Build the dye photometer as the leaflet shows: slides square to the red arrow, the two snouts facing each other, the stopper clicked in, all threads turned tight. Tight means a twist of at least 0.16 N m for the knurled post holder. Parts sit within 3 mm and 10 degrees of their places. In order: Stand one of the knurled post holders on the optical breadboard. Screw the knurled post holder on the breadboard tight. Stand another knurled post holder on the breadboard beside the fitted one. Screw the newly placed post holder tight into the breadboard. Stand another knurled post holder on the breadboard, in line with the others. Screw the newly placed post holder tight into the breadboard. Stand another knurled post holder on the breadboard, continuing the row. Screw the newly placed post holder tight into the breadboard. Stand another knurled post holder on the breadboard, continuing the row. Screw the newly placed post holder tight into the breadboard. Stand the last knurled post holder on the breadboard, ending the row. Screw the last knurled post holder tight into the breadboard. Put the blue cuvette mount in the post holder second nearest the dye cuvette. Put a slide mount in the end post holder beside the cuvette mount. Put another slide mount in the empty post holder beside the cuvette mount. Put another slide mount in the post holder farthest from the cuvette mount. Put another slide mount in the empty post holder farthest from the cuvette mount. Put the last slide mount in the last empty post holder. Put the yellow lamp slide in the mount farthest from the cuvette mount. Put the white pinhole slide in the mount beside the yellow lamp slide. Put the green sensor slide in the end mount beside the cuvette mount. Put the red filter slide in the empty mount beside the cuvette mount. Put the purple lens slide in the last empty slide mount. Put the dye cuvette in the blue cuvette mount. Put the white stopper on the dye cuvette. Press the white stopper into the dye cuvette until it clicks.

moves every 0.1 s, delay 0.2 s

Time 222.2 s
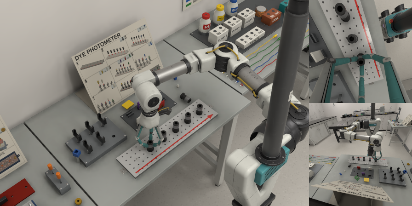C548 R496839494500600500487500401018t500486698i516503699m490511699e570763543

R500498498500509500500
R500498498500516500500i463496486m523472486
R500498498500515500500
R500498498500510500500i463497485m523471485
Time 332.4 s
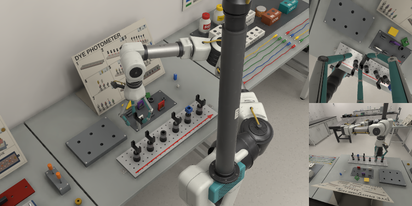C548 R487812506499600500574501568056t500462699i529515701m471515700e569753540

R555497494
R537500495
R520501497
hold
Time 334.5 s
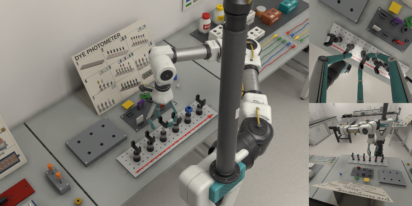C548 R507817505498600497574504568056t500462699i529515701m471515700e589757542

R500517498
R500518499
R500516498
R500512498
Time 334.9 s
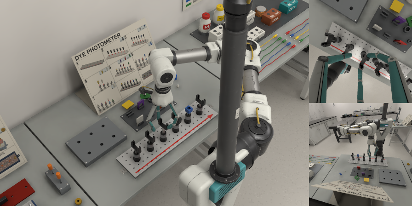C548 R507821505498600497574504568056t500462699i529515701m471515700e590759542

R500507498
hold
hold
hold
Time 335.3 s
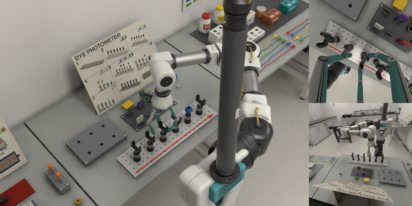C548 R507825505498600497574504568056t500462699i529515701m471515700e590760542

Ri495499499m505499499
Ri498500500m502500500
Ri501500500m499500500
Rt500498500i501501500m499501500
Rt500497500i502501500m498501500
Rt500497500i502502500m498502500
Rt500496500i505503500m495503500
Rt500498500i505504499m495504499
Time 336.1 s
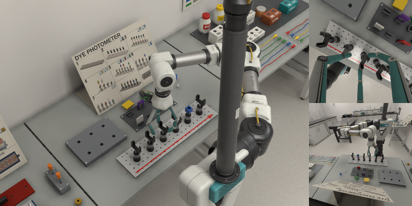C548 R507825505498600497574504568061t500459699i531516701m469516701e590760542

Rt500501500
Rt500503500i501502499m499501499
hold
hold
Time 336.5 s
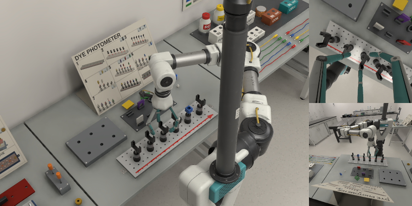C548 R507825505498600497574504568069t500459699i536520700m464520700e590760542

R500497499
R500484499
R499470500501499500500
R496463508506492501500
R492466517511483501500
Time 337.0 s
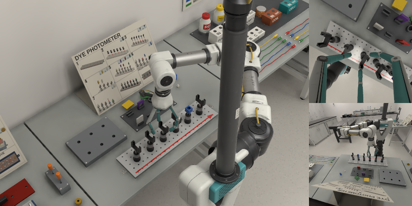C548 R507821505498600497573504568068t500460699i535520699m465520699e590759542

R488481529517473501500
R485497537521466499500e493488499
R483509541524462497500
R482514544526461495500
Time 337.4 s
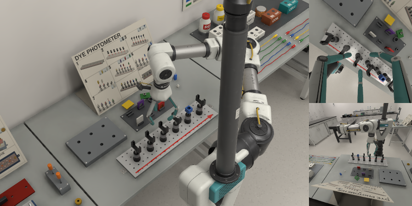C548 R504814513495599511556494583068t500460699i535520699m465520699e587754541

R482516544526461493500
R482518544527462491500
R482518544527462488500
R482518545528463485500
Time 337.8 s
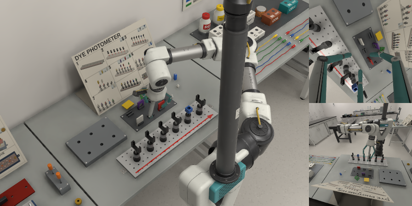C548 R498819529492593535516466593068t500460699i535520699m465520699e584753541

R482518545528465483500
R482518545529466481500
R482519545529468479500e483495499
R482519545529470477500
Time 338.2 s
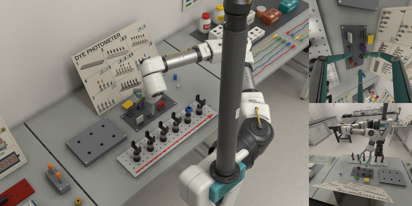C548 R492824546489581558474441577068t500460699i535520699m465520699e579752541

R482522544528472476500
R484527540526476477500
R489533529520483482500
R494535517512490489500
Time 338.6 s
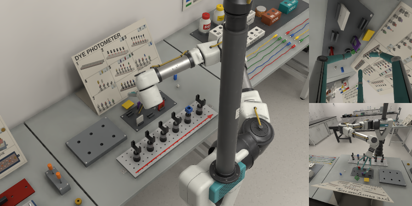C548 R486830561486563576438434543068t500460699i535520699m465520699e572751541

R497527507506495495500
hold
hold
hold
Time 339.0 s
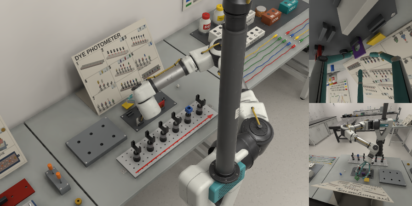C548 R484839566484556581429437530068t500460699i535520699m465520699e567755540

hold
R500499498
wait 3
R500498498
hold
hold
R499479499498503504500t500505500i496498500m505498500
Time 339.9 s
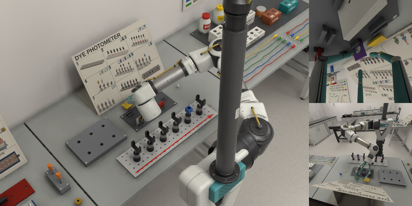C548 R484840566484556581429436530068t500460699i535520699m465520699e567756540

R499462499496507510500
R497457499491516521500t500504500i496498500
R496467498486525531500t500501500
R495480498483532537500t500506499i492496498m507496498
